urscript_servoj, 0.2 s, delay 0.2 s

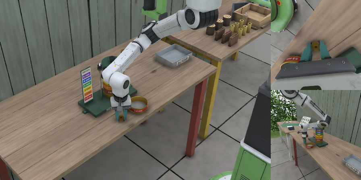R joints 15 56 -116 99 -129 74 -46, 547 256 16, 0 0 -100, 58 81 0, 29. Torso joints 573. Base. Camera -408 1129 1201, 55 -56 -62, -71 -71 1
servoj([0.2603, 0.9784, -2.0323, 1.7329, -2.2559, 1.2960, -0.8040])
rq_move(177)
set_torso([0.573])
set_base([0.000, 0.000, 0.0000])

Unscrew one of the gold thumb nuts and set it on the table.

servoj([0.2603, 0.9785, -2.0326, 1.7325, -2.2564, 1.2951, -0.8047])
rq_move(137)
set_base([0.000, 0.000, 0.0002])
